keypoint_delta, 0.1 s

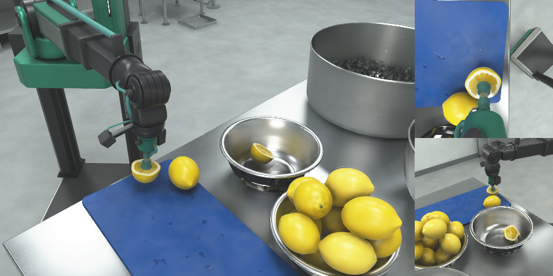R -136 552 660, -12 99 -1, -77 -9 64, 0. Camera 618, 0 58 81, 100 0 0

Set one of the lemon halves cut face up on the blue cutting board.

R505505500500500500500500500
